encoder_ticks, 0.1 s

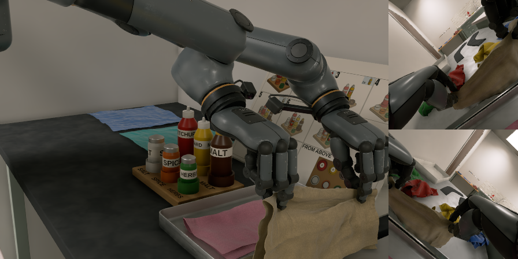R joints 86 26 -94 65 -135 78 -76, 682 -60 128, 19 -16 -97, 80 -55 25, 0, tips 16 41 122, 24 52 124, 6 45 63, -14 43 56. L joints 69 13 -45 20 90 -36 -46, 801 82 97, 19 -14 -97, -72 65 -24, 0, tips 15 -41 122, 24 -53 124, 6 -45 63, -14 -43 56. Torso joints 708. Base. Camera 747 -625 390, -29 91 -28, 95 31 1
3022,2339,980,2782,512,2931,1186,0,16,41,122,24,52,124,6,45,63,-14,43,56,2834,2198,1541,2280,3069,1636,1523,0,15,-41,122,24,-53,124,6,-45,63,-14,-43,56,708,0,0,2048

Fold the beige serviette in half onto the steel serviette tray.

3022,2341,981,2786,514,2931,1188,0,19,54,117,23,38,117,6,45,63,-13,43,56,2833,2200,1542,2282,3069,1635,1522,0,19,-54,117,23,-39,117,6,-45,63,-13,-43,56,708,0,0,2048
